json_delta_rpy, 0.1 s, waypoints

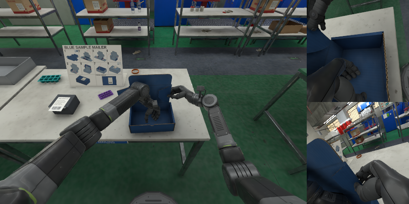R 596 -87 950, 5 91 -42, 99 -1 11, 0, tips 15 47 120, 22 60 125, 4 61 125, -12 62 122, -27 58 109. L 518 12 828, -33 20 -92, -54 76 36, 46, tips 15 -17 124, 21 -78 125, 4 -77 125, -13 -78 122, -28 -80 109. Base. Head 0 46. Camera 75 -1 1446, 69 0 -73, 0 -100 0

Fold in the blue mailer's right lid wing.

{"right": {"position": {"x": 0.5, "y": -3.3, "z": -0.8}, "rotation": {"roll": 0.0, "pitch": 0.3, "yaw": 0.2}, "thumb": {"thumb_x": 0.3, "thumb_y": 1.8, "thumb_z": -1.0}, "index": {"index_x": -0.1, "index_y": -2.2, "index_z": -1.0}, "middle": {"middle_x": -0.2, "middle_y": -1.1, "middle_z": -0.8}, "ring": {"ring_x": 0.5, "ring_y": -1.2, "ring_z": -0.5}, "little": {"little_x": -0.8, "little_y": 0.9, "little_z": 0.0}}, "left": {"position": {"x": -3.3, "y": 1.8, "z": -8.5}, "rotation": {"roll": 0.2, "pitch": 1.0, "yaw": -0.5}, "grip": 0.55, "thumb": {"thumb_x": 0.1, "thumb_y": -0.6, "thumb_z": 0.0}, "index": {"index_x": -0.5, "index_y": 0.0, "index_z": -0.2}, "middle": {"middle_x": -0.8, "middle_y": -12.9, "middle_z": 2.9}, "ring": {"ring_x": -0.7, "ring_y": -8.0, "ring_z": 0.9}, "little": {"little_x": -0.1, "little_y": 0.6, "little_z": 0.0}}, "base": {"forward": -0.2, "left": -0.2, "turn_left": 0.0}, "head": {"pan": -0.4, "tilt": -0.1}}
